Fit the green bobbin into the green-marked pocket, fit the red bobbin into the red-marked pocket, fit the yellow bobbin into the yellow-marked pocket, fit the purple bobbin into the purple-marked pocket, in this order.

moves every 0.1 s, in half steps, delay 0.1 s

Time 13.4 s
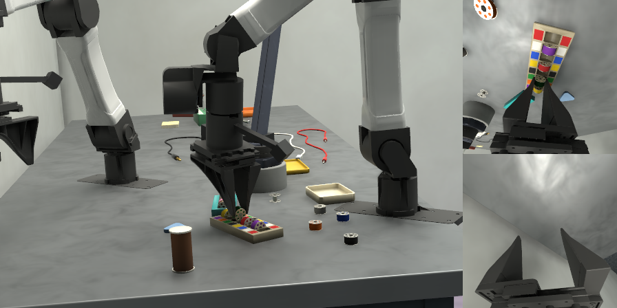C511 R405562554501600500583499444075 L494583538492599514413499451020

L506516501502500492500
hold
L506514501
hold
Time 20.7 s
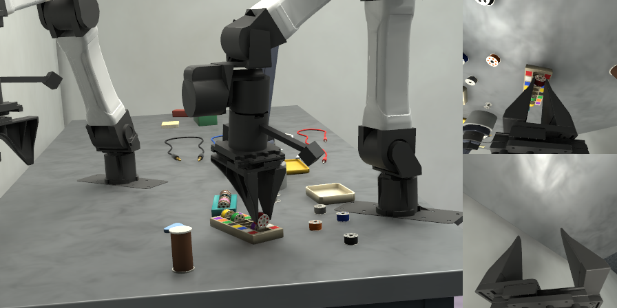C511 R405562554501600500583499444075 L501581521489599513413497451020

hold
L502512503502500496500
L503514501503500493500
L506518501
L506518501503500491500
L505506497499500496500
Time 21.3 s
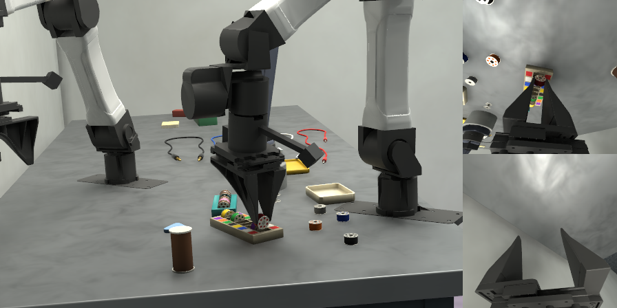C511 R405562554501600500583499444075 L502582521491599514413499451020

L503494491494500499500
L501490490492500503500
L499492491494500502500
L501498494497500499500
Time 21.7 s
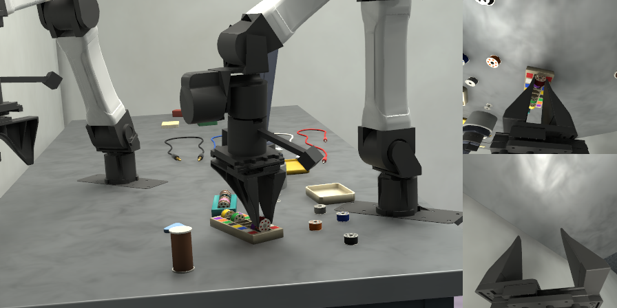C511 R405562554501600500583499444075 L502583521492599514413500451020

L503506498499500496500
L503512501501500494500
L503514501503500493500
L503514501
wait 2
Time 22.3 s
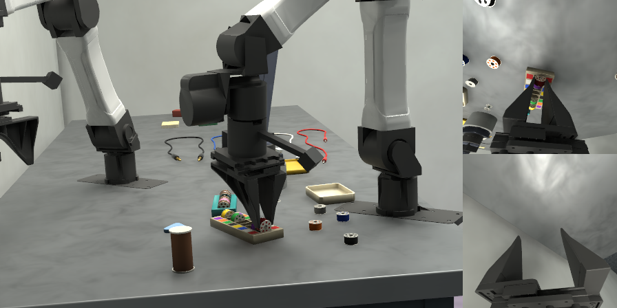C511 R405562554501600500583499444075 L503584521494599514413502451020

hold
hold
L497502495488498503500
L494502492477496508500
L500510493479496504500
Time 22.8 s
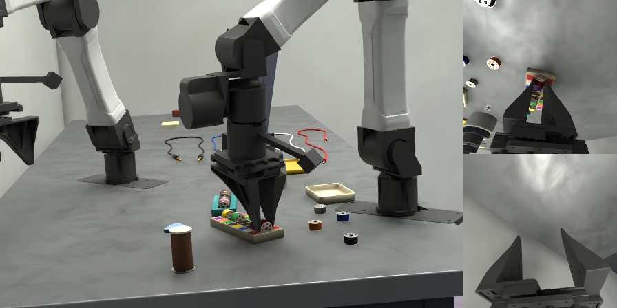C511 R405562554501600500583499444075 L502584521494599513413502451020

L505520497484498501500
L506520498491498497500
L506516498495498496500
L501504497497498499500
